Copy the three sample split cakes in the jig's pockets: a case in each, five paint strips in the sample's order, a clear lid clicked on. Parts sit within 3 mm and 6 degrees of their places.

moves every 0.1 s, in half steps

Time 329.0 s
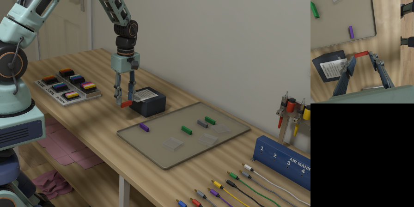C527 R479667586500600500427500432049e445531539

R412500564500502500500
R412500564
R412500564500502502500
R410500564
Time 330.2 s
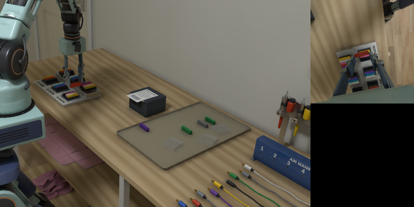C527 R422669629500600500424500435049e416540564

R456540534502502500500
R476536518
R488526508
R498512502
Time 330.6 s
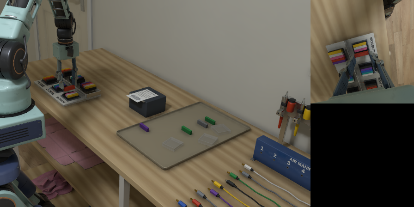C527 R415677634500600500424501435049e413546570

hold
hold
hold
R500502500
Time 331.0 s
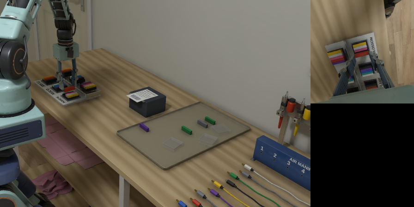C527 R415677634500600501424501435049e413546570

R502506498
R502512498
R502514500
R500514500498500500500
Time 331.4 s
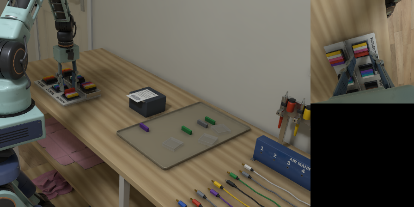C527 R415679634500600501424501435049e414547571

R500514500
R500514500
R500512500
R500508498
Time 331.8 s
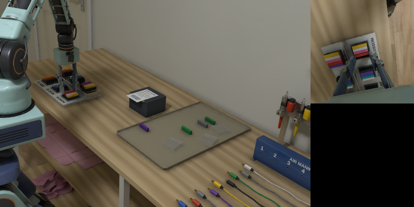C527 R415682634500600500424500435049e414549572

R500506498
hold
R500502500
hold
hold
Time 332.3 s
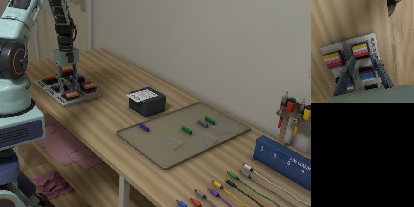C527 R415683633500600500424500435049e414550573

R500500500500500500510
R500500500500500500508
hold
hold
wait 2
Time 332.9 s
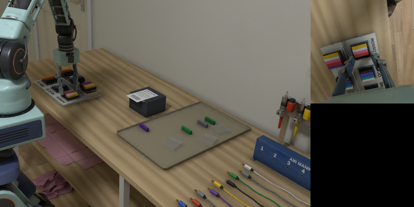C527 R415683633500600500424500435057e414550573

hold
hold
R500490500
R502476500500502500503
R504458498500506500500
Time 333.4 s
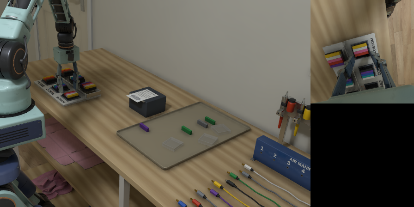C527 R416679633500600500423500436060e414548572

R512446492500512500500
R532442478500522500500
R554446464500530500500
R568462454500532500500
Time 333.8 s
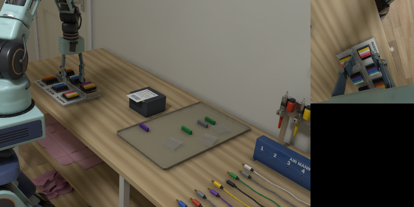C527 R424667627501600501413501451060e415539564

R574480450500534502500
R574494452498534502500
R574498452498534500500
R570500454498534500500
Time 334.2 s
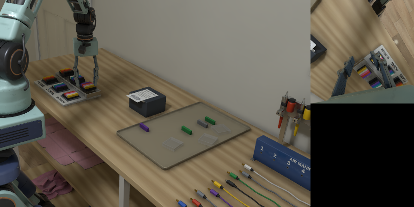C527 R440666616500600500403500475060e421534558

R566500454500534500500
R568500454500536500500
R566500456500536500500
R566500456498534500500
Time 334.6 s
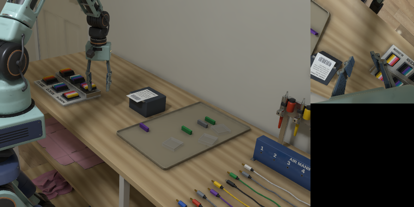C527 R455666606500600501400500503060e426532553

R566500456498534500500
R566500456500534498500
R566500456500534498500
R566500456500534500500e518502492
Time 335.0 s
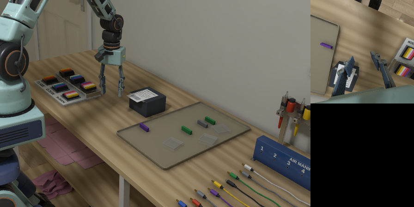C527 R469666596500600500404500529060e431531550

R568500456500534500500
R568500454498534500500
R570500452498536500500
R570502452500534500500
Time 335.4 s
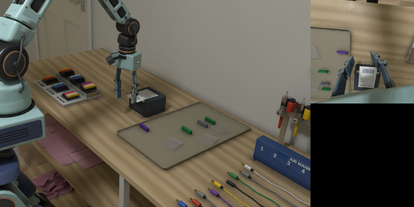C527 R484666586499600500415500553060e437532548

R574504452500534498500
R576518450500534498500
R572534452500534500500
R554546464500528500500
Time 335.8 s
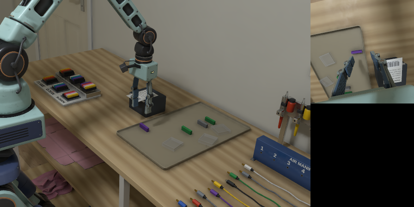C527 R500671575499600500432500573060e446537546

R534548476500520500500
R518540488500514498500
R508526494500508498500
R502512500
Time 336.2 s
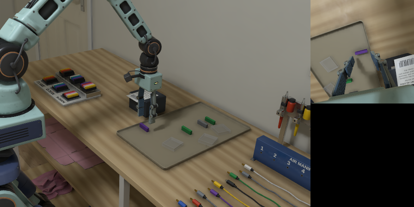C527 R503679573500600500438500579060e451542548

hold
hold
hold
R502514498
R502526498
